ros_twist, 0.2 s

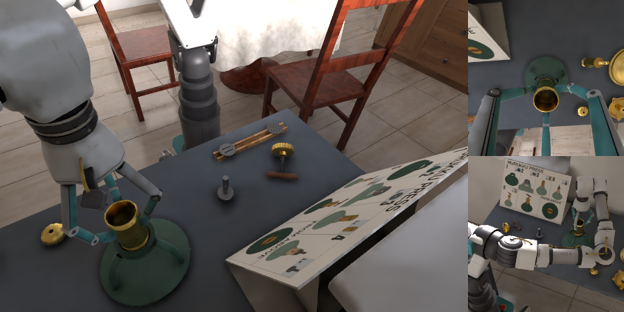R 522 -333 164, 0 0 -100, -49 -87 0, 44, tips 0 -28 199, 25 14 200, -24 14 199. Camera 792 -283 560, -59 32 -74, 47 88 2

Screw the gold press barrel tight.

twist: {linear: {x: 0.000, y: 0.000, z: 0.000}, angular: {x: -0.01, y: -0.01, z: -1.99}}
gripper: {position: 0.029}
thumb: {thumb_x: 0.000, thumb_y: 0.000, thumb_z: 0.000}
index: {index_x: 0.000, index_y: 0.000, index_z: 0.000}
middle: {middle_x: 0.000, middle_y: 0.000, middle_z: 0.000}
